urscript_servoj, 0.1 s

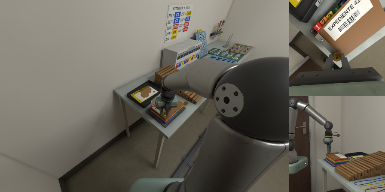R joints 3 6 8 122 -1 52 0, 425 31 81, 1 0 -100, 10 -99 0, 25. Torso joints 370. Base. Head 0 42. Camera 16 150 588, 74 0 -67, 0 -100 0
servoj([0.0546, 0.1039, 0.1457, 2.1233, -0.0234, 0.9095, 0.0020])
rq_move(197)
set_torso([0.370])
set_base([0.000, 0.000, 0.0000])
set_head([-0.0011, 0.7317])

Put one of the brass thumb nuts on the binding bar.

servoj([0.0239, 0.1032, 0.1094, 2.1237, -0.0111, 0.9087, 0.4604])
rq_move(255)
